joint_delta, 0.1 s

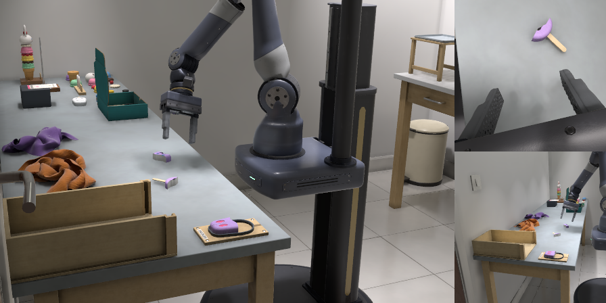R joints 32 18 121 40 52 19, 346 -43 850, 21 47 -86, 95 11 30, 72. Torso joints 407. Base. Camera 803 1480 1321, -35 -89 -31, -93 36 1

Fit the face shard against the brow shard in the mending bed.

R587521506572500556500 B500500500
